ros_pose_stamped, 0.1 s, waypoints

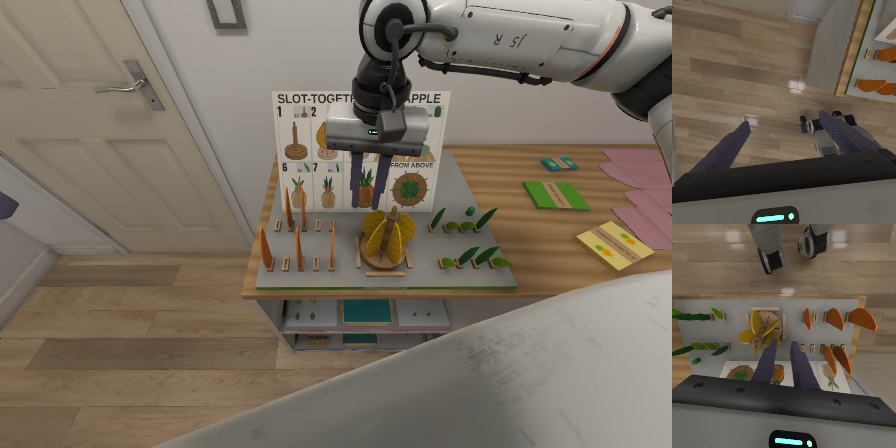R 413 -168 213, 1 -1 -100, 44 90 0, 25. L 435 357 330, 0 0 -100, 0 -100 0, 128. Base. Head -18 52. Camera 141 -23 532, 58 -19 -79, -31 -95 0
right_pose: {position: {x: 0.4130, y: -0.1679, z: 0.2130}, orientation: {x: 0.227, y: 0.974, z: -0.002, w: 0.004}}
right_gripper: {position: 0.0249}
left_pose: {position: {x: 0.4347, y: 0.3567, z: 0.3303}, orientation: {x: -1.000, y: 0.000, z: 0.000, w: 0.001}}
left_gripper: {position: 0.1280}
base: {forward: 0.0000, left: 0.0000, turn_left: 0.000}
head: {pan: -0.313, tilt: 0.911}

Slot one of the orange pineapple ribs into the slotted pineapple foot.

right_pose: {position: {x: 0.4003, y: -0.1196, z: 0.2090}, orientation: {x: 0.180, y: 0.984, z: -0.001, w: 0.000}}
left_pose: {position: {x: 0.4347, y: 0.3567, z: 0.3300}, orientation: {x: -1.000, y: 0.000, z: 0.000, w: 0.000}}
base: {forward: 0.0000, left: 0.0000, turn_left: -0.001}
head: {pan: -0.308, tilt: 0.910}
